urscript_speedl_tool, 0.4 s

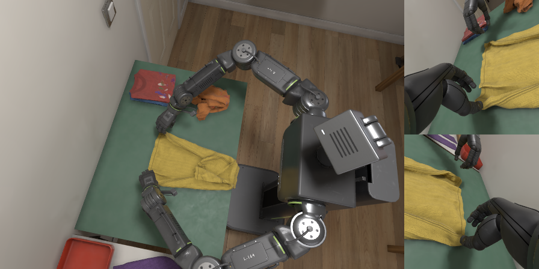R -87 1063 429, -5 100 -5, -71 -6 -70, 28, tips 13 19 104, 17 60 105, 3 60 105, -10 60 102, -23 62 92. L -138 1062 191, -2 100 6, 38 7 -92, 27, tips 13 -19 104, 17 -59 105, 3 -59 105, -11 -60 102, -23 -62 92. Base. Camera 1155, 6 93 36, 100 -7 0

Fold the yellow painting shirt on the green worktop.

speedl(in_tool([-0.042, 0.013, 0.046, 0.10, 0.01, -0.30]), a=5) # right
rq_move(167) # right
set_thumb([0.000, 0.000, 0.000]) # right
set_index([0.000, 0.000, 0.000]) # right
set_middle([0.000, 0.000, 0.000]) # right
set_ring([0.000, 0.000, 0.000]) # right
set_little([0.000, 0.000, 0.000]) # right
speedl(in_tool([-0.046, -0.014, 0.047, -0.10, 0.02, 0.31]), a=5) # left
rq_move(167) # left
set_thumb([0.000, 0.000, 0.000]) # left
set_index([0.000, 0.000, 0.000]) # left
set_middle([0.000, 0.000, 0.000]) # left
set_ring([0.000, 0.000, 0.000]) # left
set_little([0.000, 0.000, 0.000]) # left
set_base([0.000, 0.000, 0.000])
